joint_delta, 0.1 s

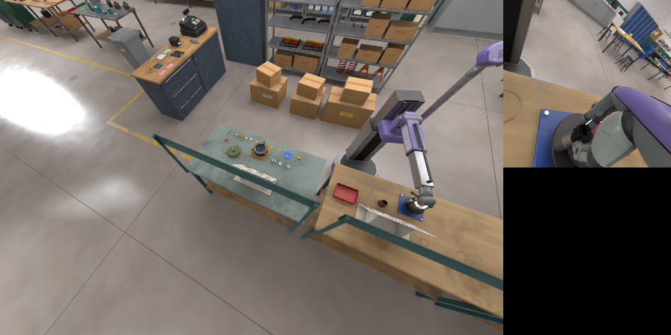R joints 3 89 280 28 -113 -128, 727 38 145, 1 0 -100, -65 76 0, 25, tips 15 27 122, 23 68 123, 6 66 123, -8 32 78, -18 32 70. Torso joints 711. Base. Camera 1362 -1116 1626, -45 -16 -88, -17 98 -9

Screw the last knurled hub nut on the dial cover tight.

R500500502499496501497t500499500i500491499m500501500r500500500l500500501 B500500500
